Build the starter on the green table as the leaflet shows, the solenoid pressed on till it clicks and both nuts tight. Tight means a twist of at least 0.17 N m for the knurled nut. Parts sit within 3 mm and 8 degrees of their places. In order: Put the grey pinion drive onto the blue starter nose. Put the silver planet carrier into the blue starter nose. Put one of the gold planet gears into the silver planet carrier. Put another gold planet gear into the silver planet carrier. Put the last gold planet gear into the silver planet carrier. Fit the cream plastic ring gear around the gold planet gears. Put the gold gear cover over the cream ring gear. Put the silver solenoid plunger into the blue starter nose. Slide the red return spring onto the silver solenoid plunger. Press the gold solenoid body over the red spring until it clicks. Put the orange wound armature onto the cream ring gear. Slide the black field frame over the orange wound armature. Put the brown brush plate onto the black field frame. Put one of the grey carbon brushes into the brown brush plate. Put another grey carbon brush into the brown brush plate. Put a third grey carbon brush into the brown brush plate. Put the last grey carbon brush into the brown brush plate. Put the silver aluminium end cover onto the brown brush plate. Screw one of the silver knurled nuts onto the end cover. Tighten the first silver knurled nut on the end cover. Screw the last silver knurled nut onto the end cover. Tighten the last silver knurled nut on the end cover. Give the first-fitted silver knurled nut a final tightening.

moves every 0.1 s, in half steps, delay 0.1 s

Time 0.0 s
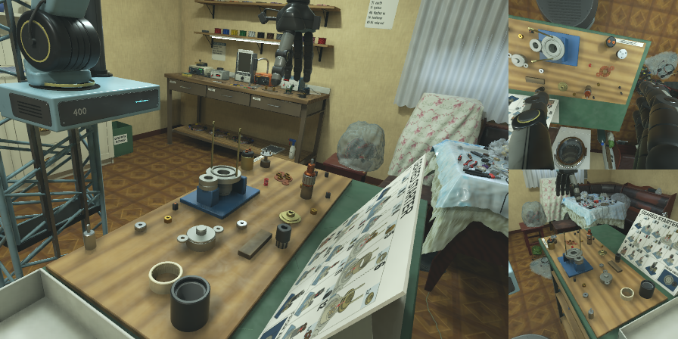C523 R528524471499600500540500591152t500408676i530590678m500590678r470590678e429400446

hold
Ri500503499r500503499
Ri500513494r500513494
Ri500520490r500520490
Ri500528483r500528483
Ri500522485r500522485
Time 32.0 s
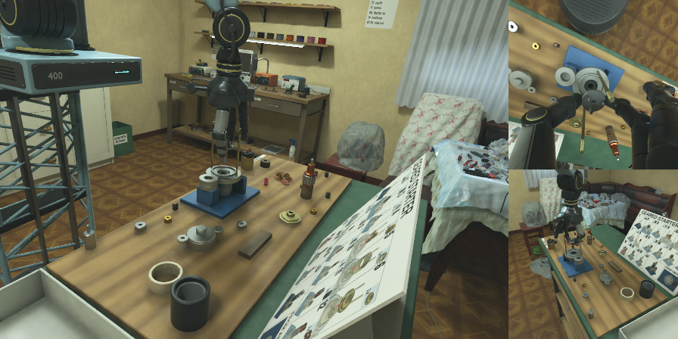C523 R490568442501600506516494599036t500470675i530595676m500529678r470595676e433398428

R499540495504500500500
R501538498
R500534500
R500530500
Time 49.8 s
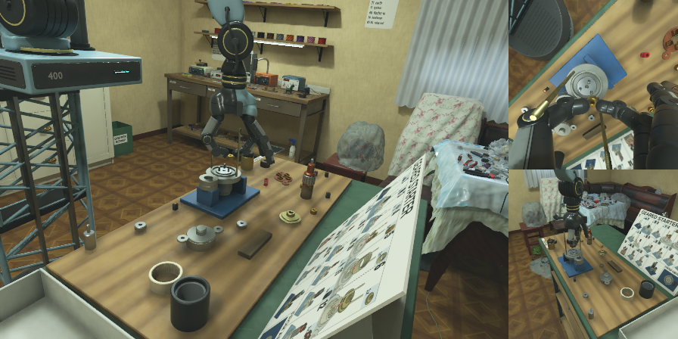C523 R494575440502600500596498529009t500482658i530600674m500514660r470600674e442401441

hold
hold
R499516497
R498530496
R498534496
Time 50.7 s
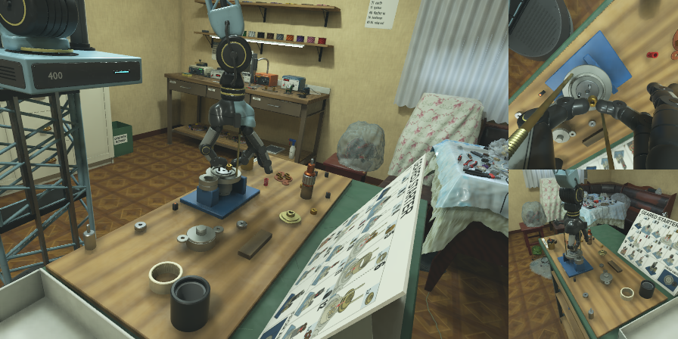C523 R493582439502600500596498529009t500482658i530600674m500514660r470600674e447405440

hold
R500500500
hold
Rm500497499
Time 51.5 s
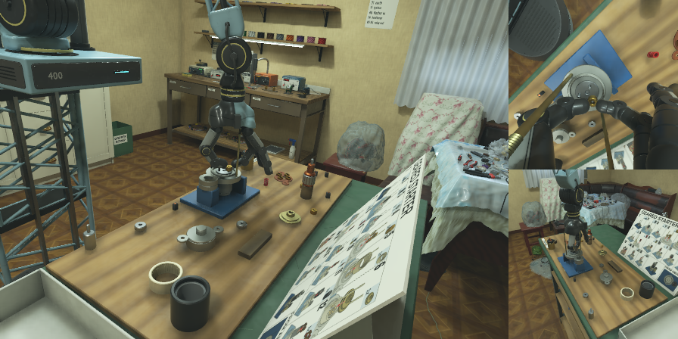C523 R493582439502600500596498529009t500482658i530600674m500514660r470600674e448405440

Rt500496500i500510494m500504500r500510494
Ri500516490m500505500r500517490
Ri500516490m500504500r500519488
Ri500513491r500513490
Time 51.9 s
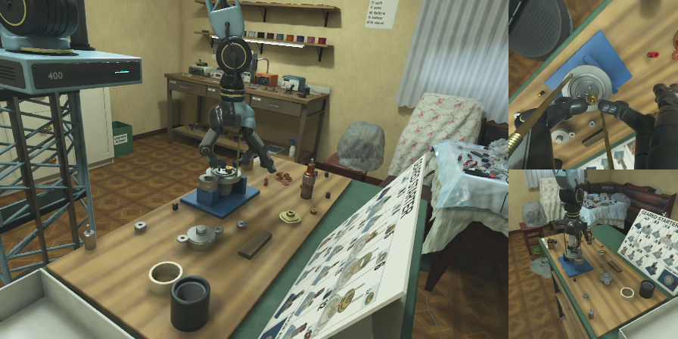C523 R493582439502600500596498529017t500478658i530614666m500519660r470615665e448405440

Ri500510492r500508493
hold
Ri500504496r500504497
R500496500i500502498
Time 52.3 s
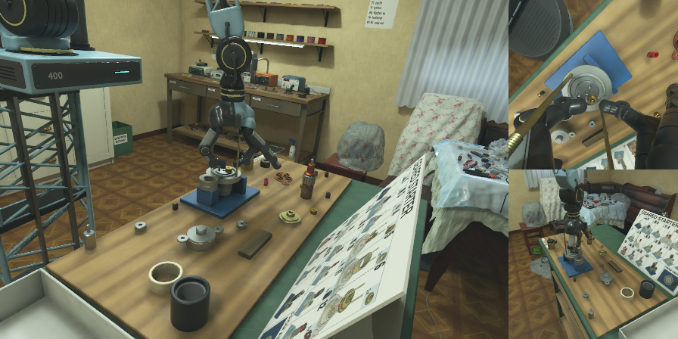C523 R493582439502600500596498529018t500478658i530623658m500519660r470624658e448405440

R500478500r500501499
R500452500
R500418500
R503392502i500501500r500504497
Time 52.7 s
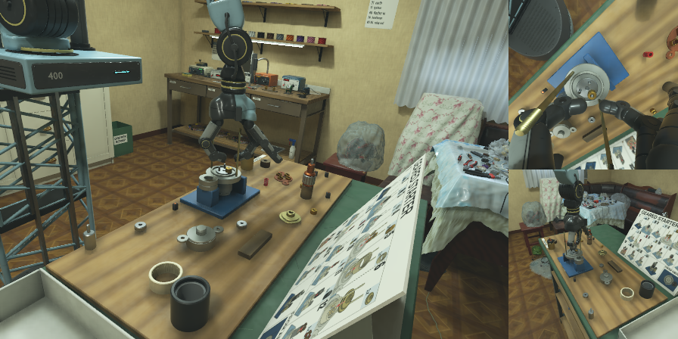C523 R493575439502600500596498529019t500478658i530624657m500520660r470622660e444402440

R522386513502498501500r500503497
R548398529502496501500r500503497
R581442544501496503500
R603490557501496503500
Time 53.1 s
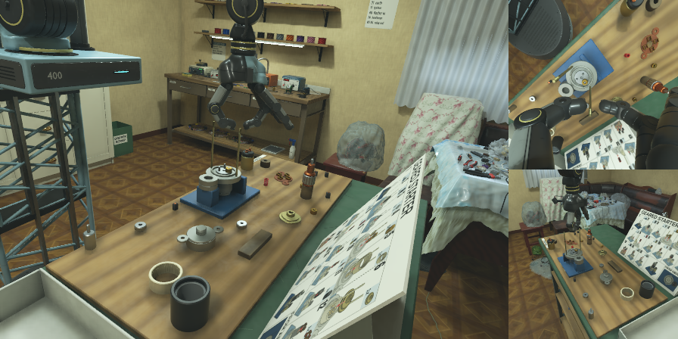C523 R500554443502600501595498531019t500478658i530625657m500520660r470624657e430392443

R611532560499494502500
R608554558
R600568555501496498500
R596576553501496498500
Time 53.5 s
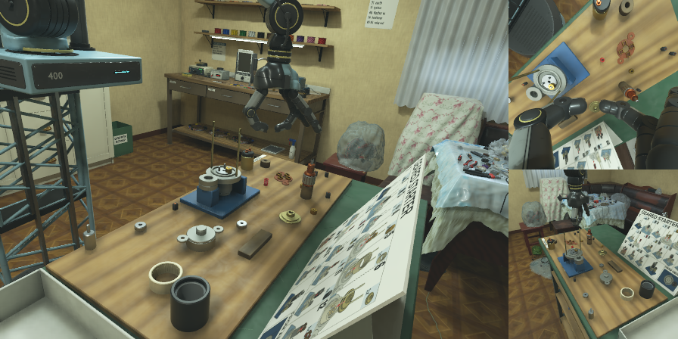C523 R521560454501600500594499534019t500478658i530625657m500520660r470624657e444401447

R592586548501496498500
R587590550499496497500
R580594546500496496500
R574594540500496496500
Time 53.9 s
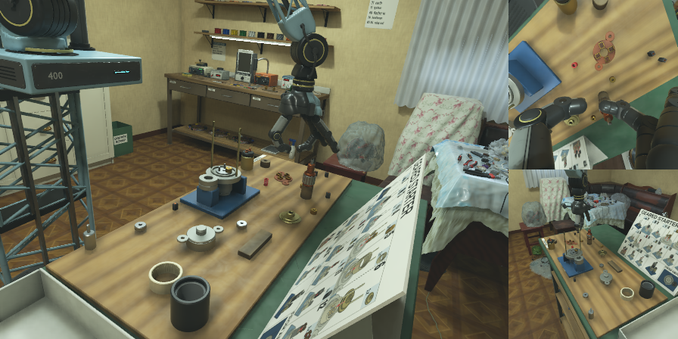C523 R540578465500600500593500537019t500478658i530625657m500520660r470624657e463418452

R557586530499496497500
R539570521
R521548512
R509530505
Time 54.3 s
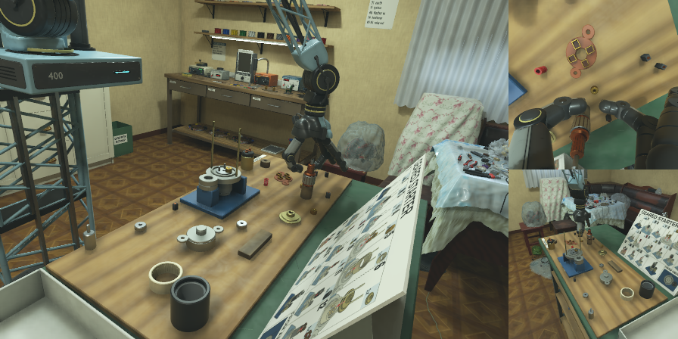C523 R551594470500600500592500539019t500478658i530625657m500520660r470624657e475436456

R503518502502498497500
R500512500501498498500
hold
R500500500
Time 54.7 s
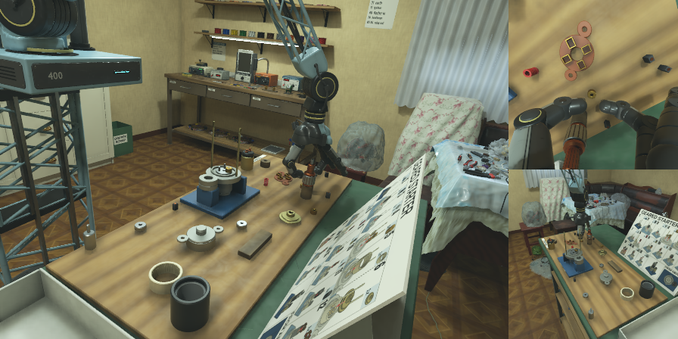C523 R551597471501600501592499540019t500478658i530625657m500520660r470624657e477439456

hold
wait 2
R500518500
R500534500
R500538500
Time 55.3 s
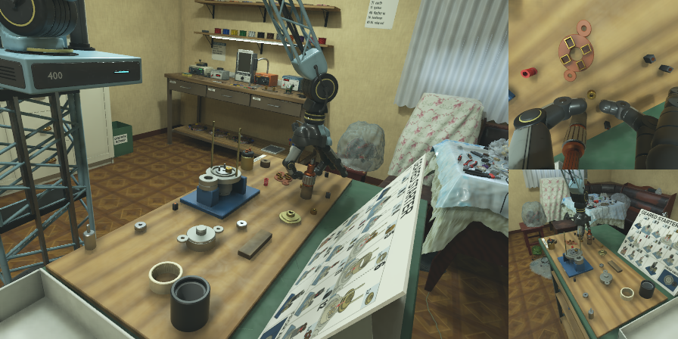C523 R551600471501600501592499540019t500478658i530625657m500520660r470624657e478440457

R500528500
R498516499
R500510500
hold
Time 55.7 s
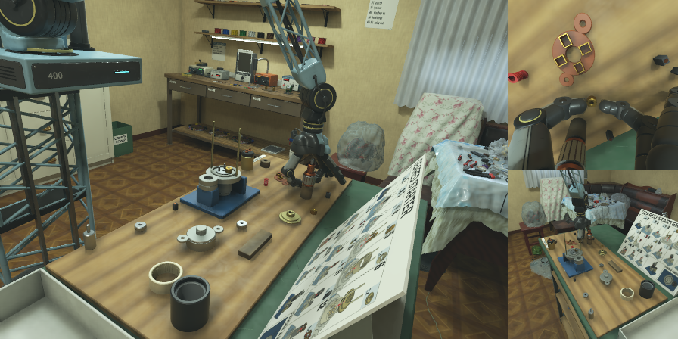C523 R551605471501600501592499539019t500478658i530625657m500520660r470624657e480445457

hold
hold
Rt500504500m500496500
Rt500505500m500495500
Rt500505500m500495500
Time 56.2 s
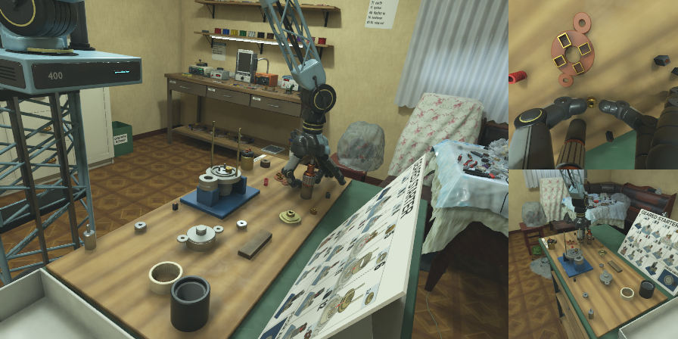C523 R551605471501600501592498540014t500480658i530625657m500517660r470624657e480445457

Rt500504500m500495500
Rt500500499m500498499
Rt500501498i500497503m500495497r500495504
Ri500493506r500493506
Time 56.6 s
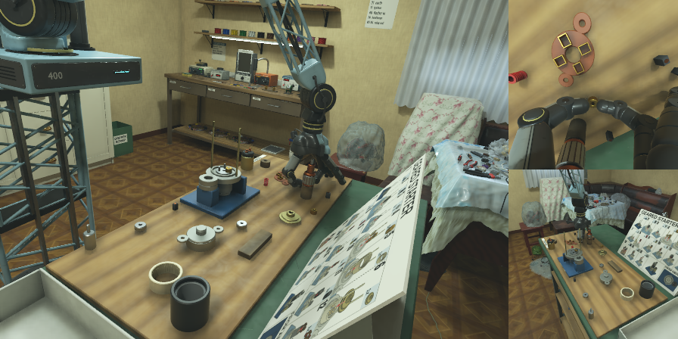C523 R551605471501600501592498540011t500481658i530625657m500515661r470624657e480445457

Rt500503498i500492507m500495497r500492506
Rt500503499i500492506m500495498r500492506
Ri500493506r500492506
Ri500494504r500492505
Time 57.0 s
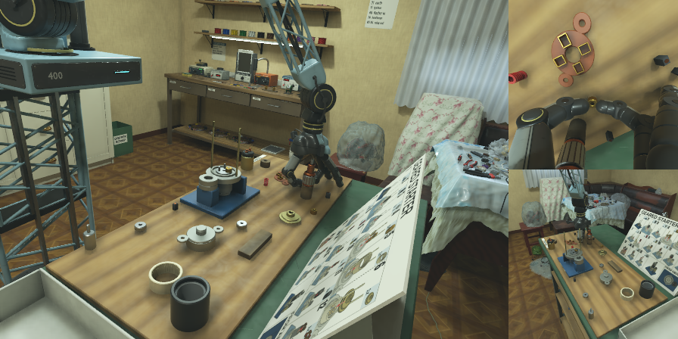C523 R551605471501600501592498540010t500481657i530615665m500514660r470615664e480445457

Ri500493505r500492505
R498498499r500492505
R498496499i500495503r500493504
R500494500i500498501r500493504
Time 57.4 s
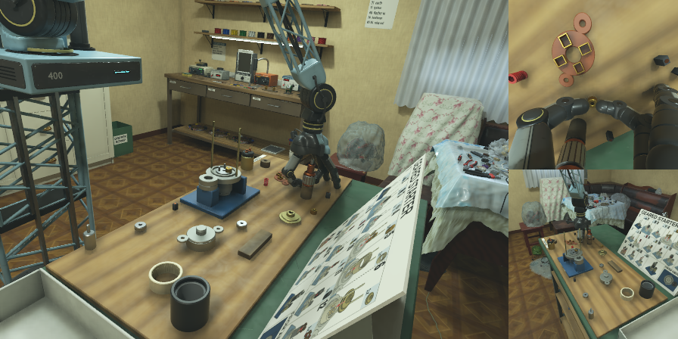C523 R551605471501600501592499540009t500481658i530608670m500514660r470606670e480445457

R500484500
R497468498500498500500i500497501m500496498
R485448493500494500500
R469430486500490500500i500496502
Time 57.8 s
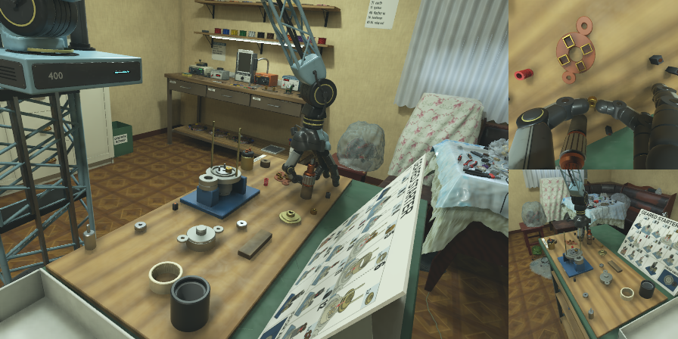C523 R551600470502600501591498540009t500481658i530605671m500514660r470600674e479442457

R448416478500488500500i500496502
R430406469500486500500
R415404463499486502500
R408408459501484503500
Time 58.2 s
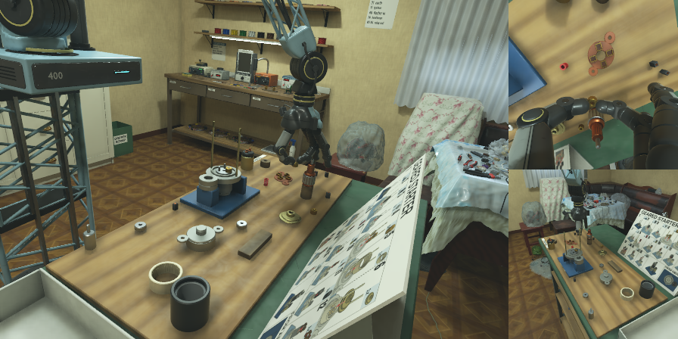C523 R539583466503600501587497549009t500482658i530601673m500514660r470600674e469426453

R404414458501484503500
R397420454501484503500
R391430456501482503500
R387442451501482503500
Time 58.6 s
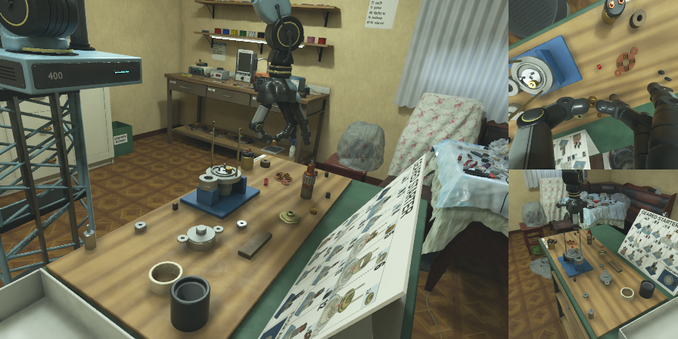C523 R519566457503600501581497558009t500482658i530600674m500514660r470600674e451406446

R386470450500480504500
R386504450498480503500
R405540459499482502500
R441562474501486503500
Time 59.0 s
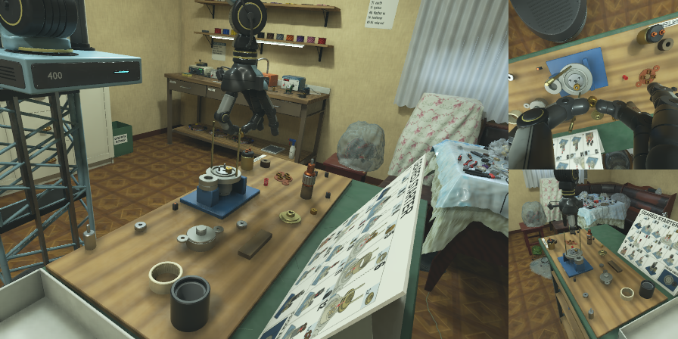C523 R496562447502600501572498569009t500482658i530600674m500514660r470600674e434395440

R472564488501492503500
R491548495499496502500
R496528500
R497514501
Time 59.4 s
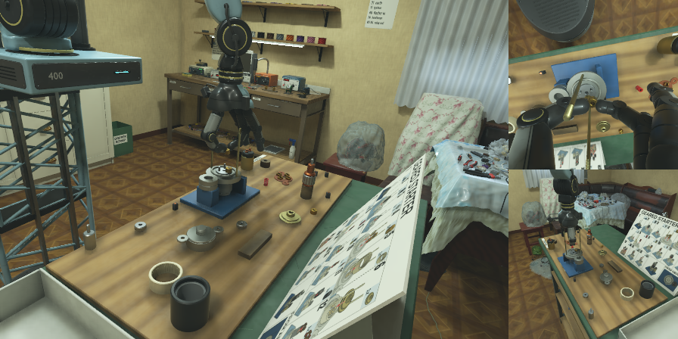C523 R491573445501600501568498573009t500482658i530600674m500514660r470600674e439399437

R500508500
hold
hold
hold
hold
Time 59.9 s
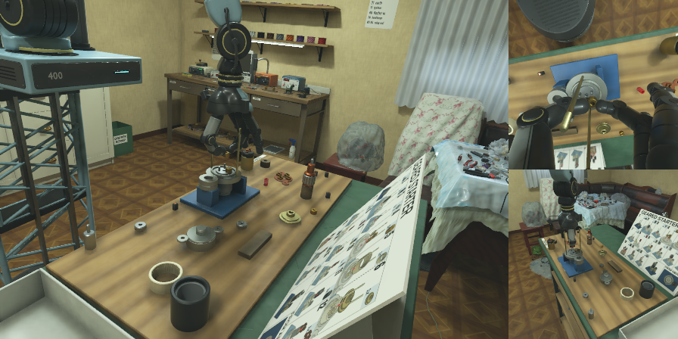C523 R490575445501600501568498573009t500482658i530600674m500514660r470600674e441400437

hold
R497516498
R494532499
R496536500
R497526501
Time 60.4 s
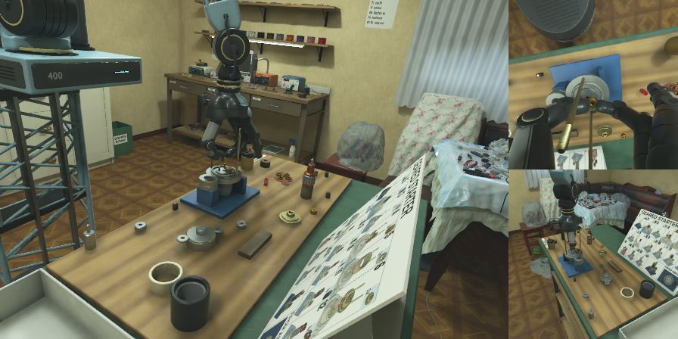C523 R490580445501600501568499573009t500482658i530600674m500514660r470600674e445403438

R498514499
R498510499
hold
R500502500
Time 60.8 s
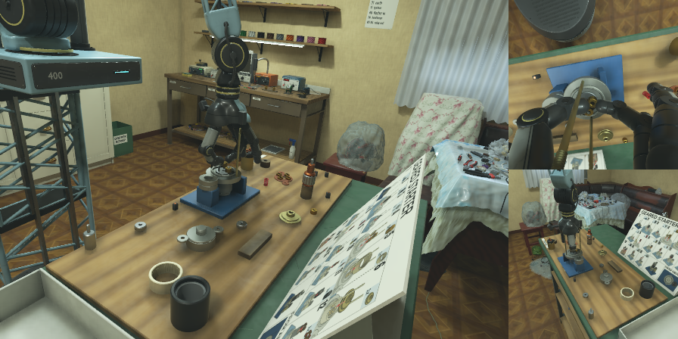C523 R489582445501600501568498573009t500482658i530600674m500514660r470600674e446405438

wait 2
Rt500502499m500498499
Rt500499500m500499500
Rm500501500
hold
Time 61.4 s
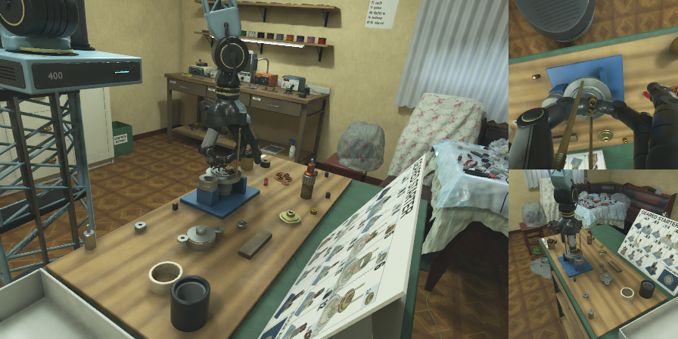C523 R490582445501600501568499573009t500482658i530600674m500514660r470600674e447405438

Rt500498500i500503498m500503500r500503498
Rt500497500i500513492m500505500r500514492
Ri500518488r500516490
Ri500518488r500515490
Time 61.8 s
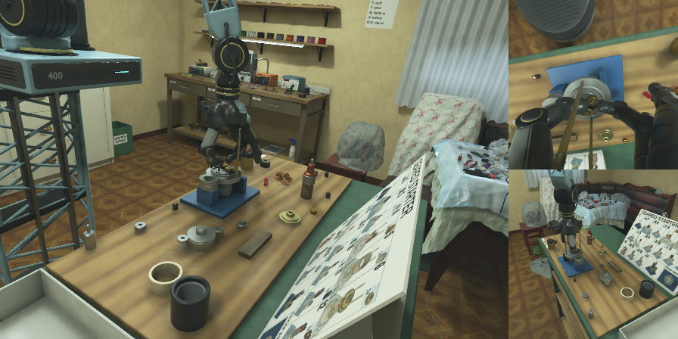C523 R490582445501600501568499573013t500480658i530604671m500516660r470604672e447405438

Ri500512491r500512491
Ri500507494r500509493
Ri500504497r500506495
hold
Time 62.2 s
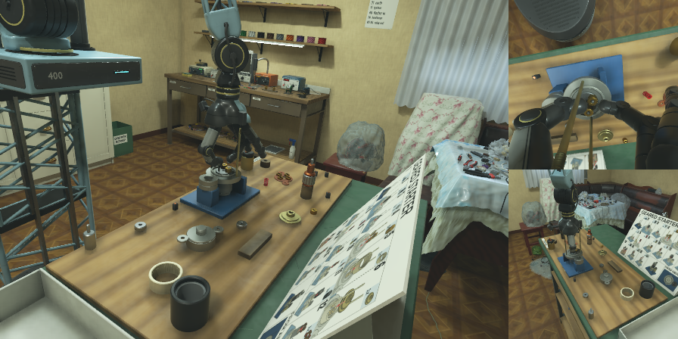C523 R490582445501600501568498573018t500478658i530622659m500519660r470622660e447405438

R500488500i500501499
R500466500
R500436500500498500500
R501406498500494500500i500505496
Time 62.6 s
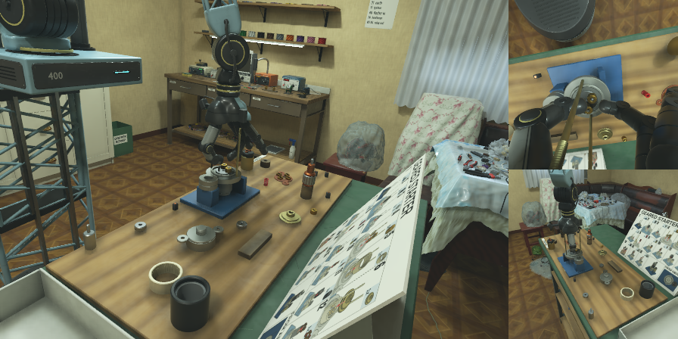C523 R490579445501600501568499573018t500478658i530622659m500519660r470624657e444403438

R508390498502484501500i500505496
R524390496502470501500
R547410488501454503500
R573440483499440502500
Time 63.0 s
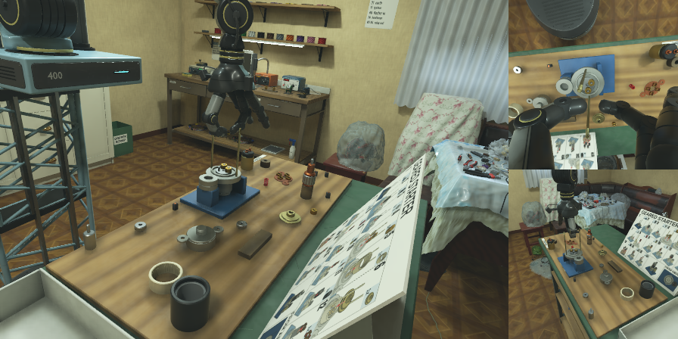C523 R491559444502600501559498580018t500478658i530624658m500519660r470624657e428392435

R596476481499430502500
R612508476502424501500
R616534474502424501500
R612552474500426500500
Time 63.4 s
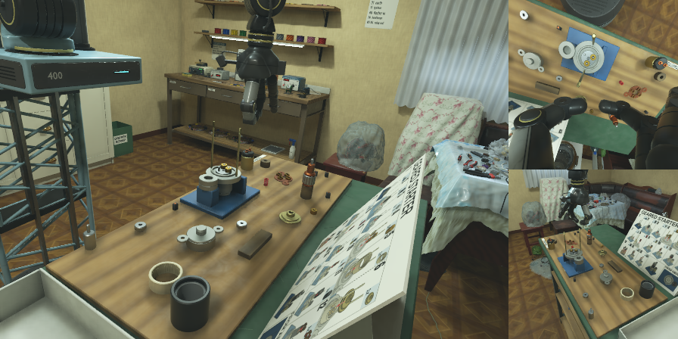C523 R509552441500600502516499599018t500478658i530625657m500519660r470624657e432398426

R607564478498432499500e585590460
R600574481499436497500e585590479
R593584481499438497500e580594480
R587592480499438497500
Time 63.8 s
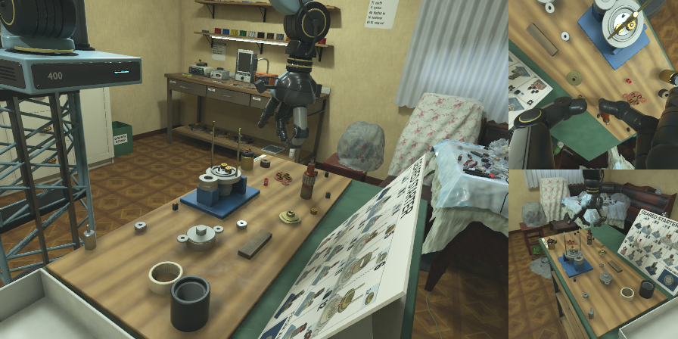C523 R531564436498600502466497594018t500478658i530625657m500519660r470624657e449416416

R579594482499444497500
R564590487499452497500
R545578492499462497500
R528562496498472496500
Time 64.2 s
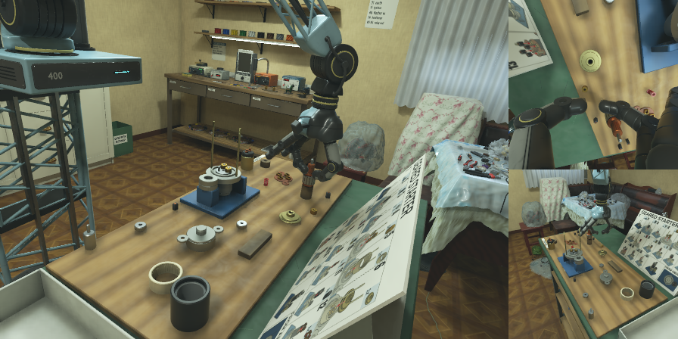C523 R547582432497600502432497573018t500478658i530625657m500519660r470624657e463438410

R518550497498480496500
R510538499499486497500
R505530499501490498500
R503522499501492498500
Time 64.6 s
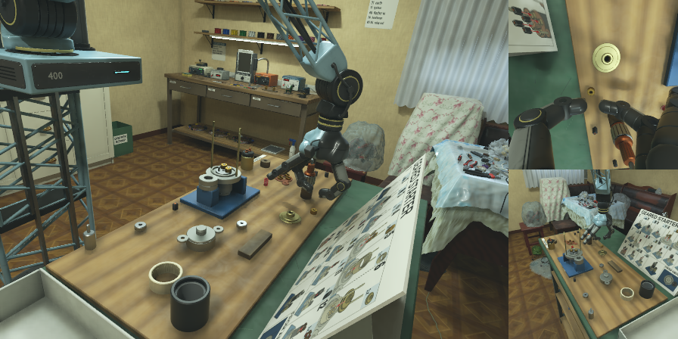C523 R552593432498600501421498561018t500478658i530625657m500519660r470624657e468448409

R502518501498494499500
R502512501
R500508500500498500500
hold
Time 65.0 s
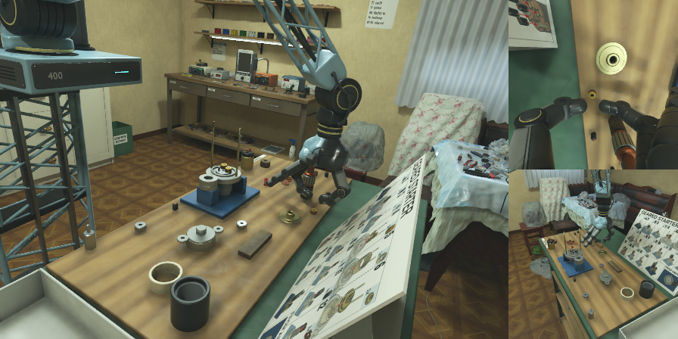C523 R552597432498600501418498558018t500478658i530625657m500519660r470624657e469451409

hold
hold
hold
R500500500
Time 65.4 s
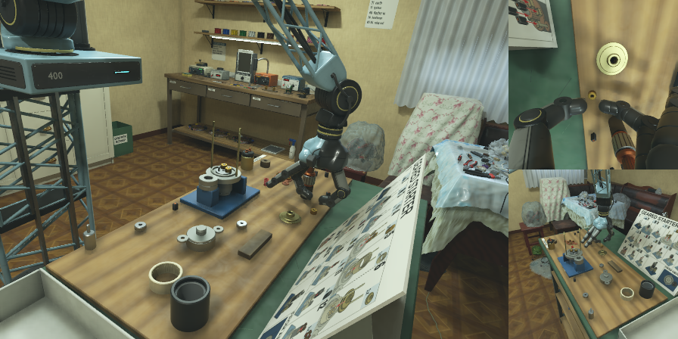C523 R552597431498600501418498557018t500478658i530625657m500519660r470624657e469452408

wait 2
R499518502
R501534503
R501538503
R500528500
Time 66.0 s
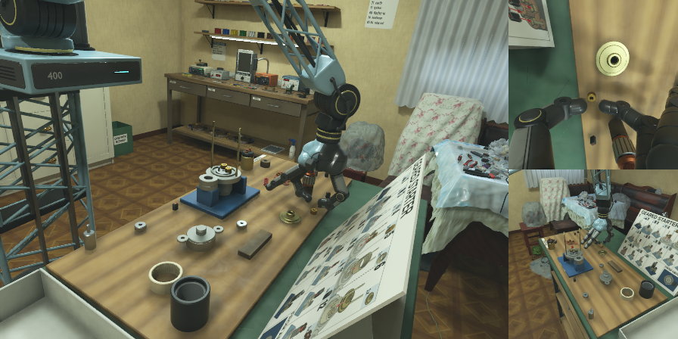C523 R552601432498600501418498557018t500478658i530625657m500519660r470624657e470454409

R498518499
R498510499
R500504500
hold
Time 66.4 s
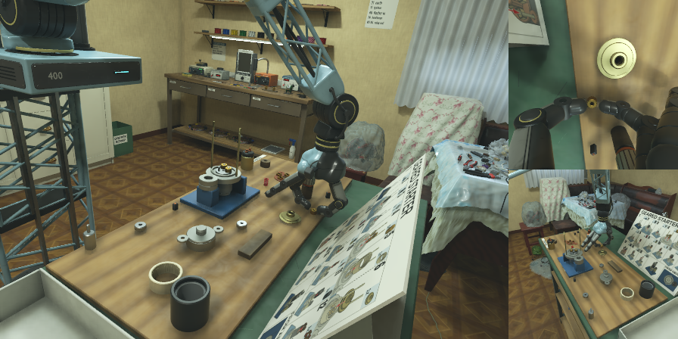C523 R552605432498600501418498557018t500478658i530625657m500519660r470624657e472457409

hold
Rt500502500m500499500
Rt500505500m500495500
hold
Rt500504500m500495500
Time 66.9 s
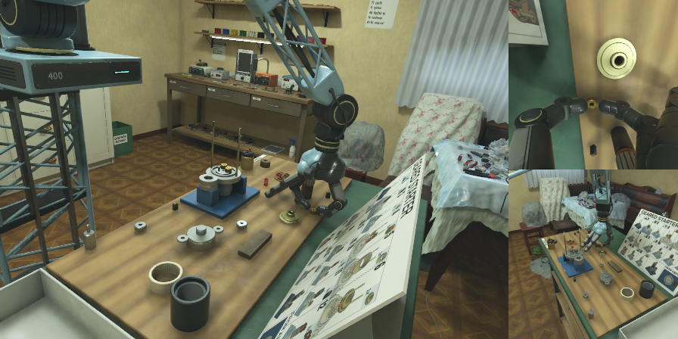C523 R552605432498600501418498557015t500479658i530625657m500518660r470624657e472457409

Rt500499500m500499500
Rt500501499i500498502m500497498r500498502
Rt500502498i500494505m500496497r500493506
Ri500493506
Rt500503499i500492506m500496499r500492506
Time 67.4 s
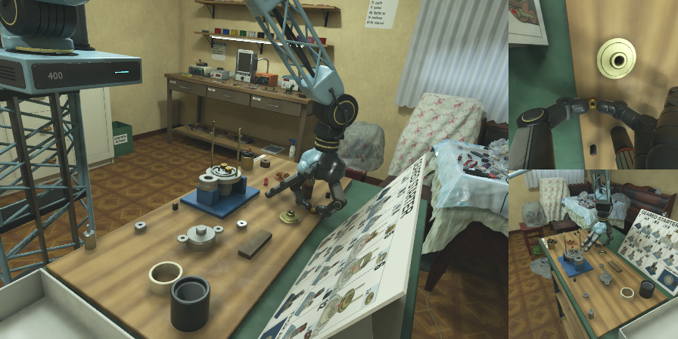C523 R552605432498600501418498557010t500481658i530623658m500515659r470622659e472457409

Ri500492506r500492506
Ri500492506r500492506
Ri500492505r500492505
R500500500i500492505r500493505
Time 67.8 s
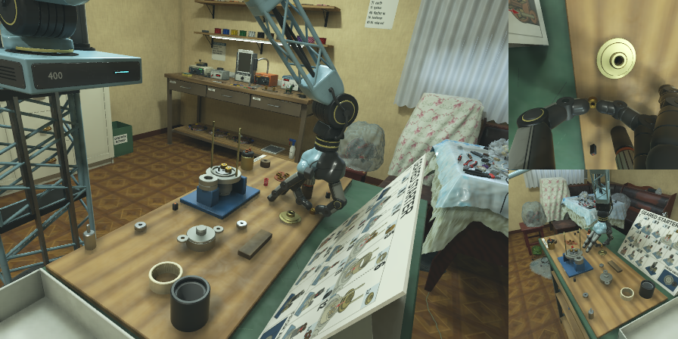C523 R552605432498600501418498557009t500482658i530613666m500515659r470613667e471457409

R500498500i500493504r500494503
R500496500i500493504m500495499r500494503
R500492500t500503499i500493504m500495498r500496502
R500478500498502499500r500494503
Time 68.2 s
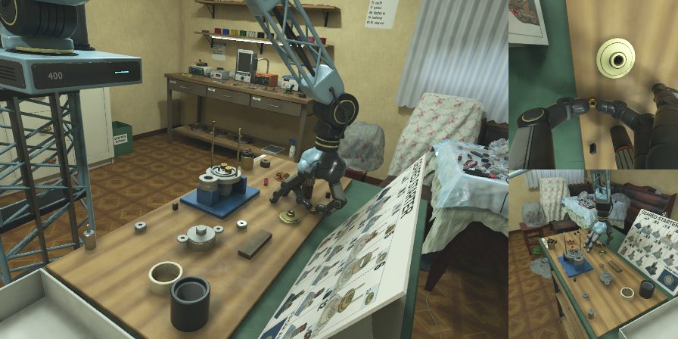C523 R552605432498600501418498557009t500482658i530606671m500514660r470606671e471457409

R496460500498508499500
R486434501500516500500
R473414502500524500500
R455396505500534500500
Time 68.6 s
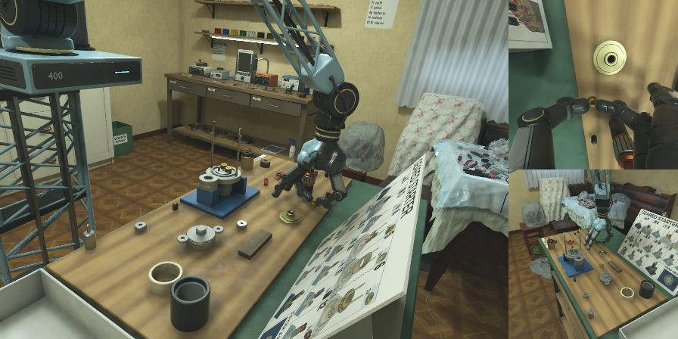C523 R551597432499600501421498562009t500482658i530601674m500514660r470600673e469450409

R437388508502540501500
R422390509502544501500
R412396510502544501500
R407404512501546503500
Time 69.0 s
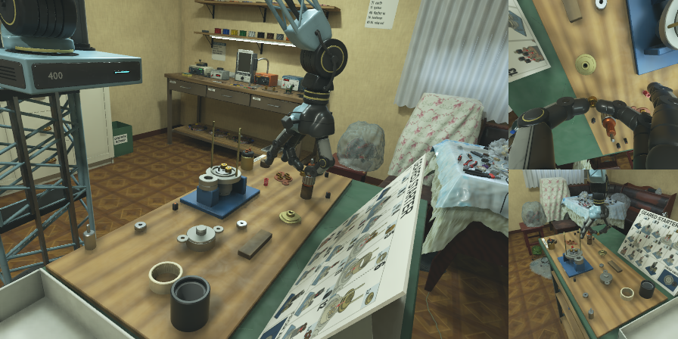C523 R539575433500600501441499580009t500482658i530601674m500514660r470600674e457427412

R404410512501548503500
R399420512501550503500
R394428513502552501500
R386442515503554502500
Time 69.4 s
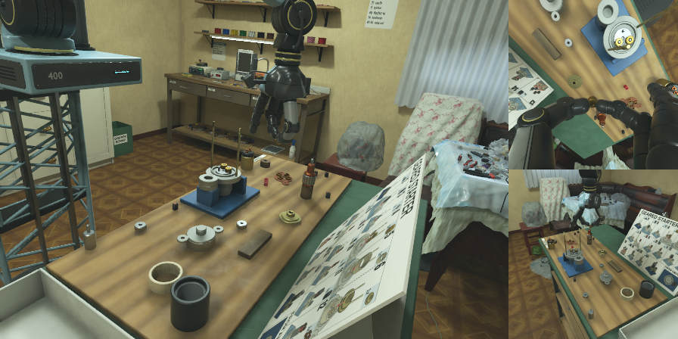C523 R517555436501600501475499597009t500482658i530601674m500514660r470600674e434401422

R381458515502558504500
R392490512501558503500
R409522511501552503500
R437562508502544501500
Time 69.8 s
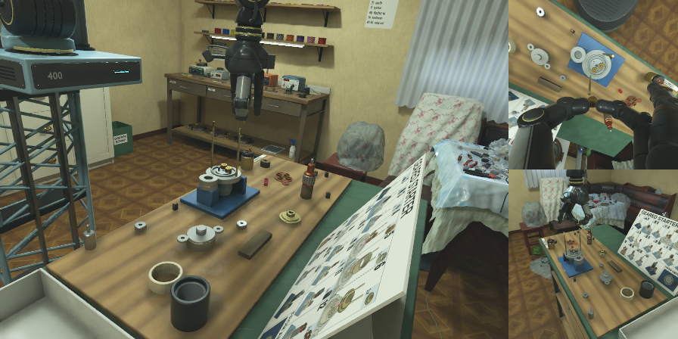C523 R497548438501600501510499599009t500482658i530601674m500514660r470600674e422391430

R459590506502534501500
R480598502501522503500
R492586502
R498562499
